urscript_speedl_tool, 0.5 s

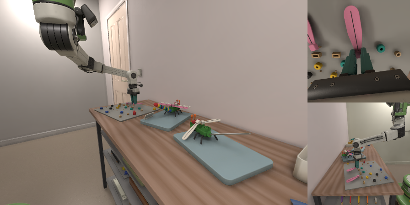R -167 266 1138, 3 100 5, 82 1 -57, 15. Base. Camera 325, 0 23 97, 100 1 0

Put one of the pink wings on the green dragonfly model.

speedl(in_tool([-0.050, 0.160, -0.125, -0.01, 0.03, 0.12]), a=5)
rq_move(225)
set_base([0.000, 0.000, 0.000])
